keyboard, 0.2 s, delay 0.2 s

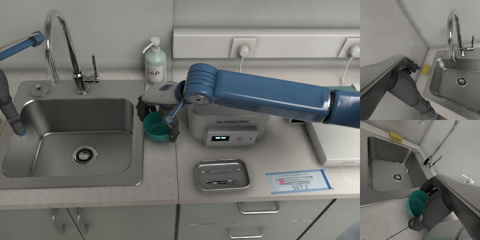R -38 763 618, -1 100 -1, -74 0 67, 102, tips 22 6 177, 30 130 178, 6 129 178, -17 128 173, -39 129 154. L -389 540 477, 0 100 0, 74 0 -67, 136, tips 21 15 175, 30 -148 177, 6 -149 178, -18 -150 173, -40 -147 146. Camera 1714, 3 76 65, 100 -4 0

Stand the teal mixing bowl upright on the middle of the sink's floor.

R> x12 thumb 0 4 0 index 0 -1 0 middle 0 -3 0 ring 0 -2 0 little 0 -3 0
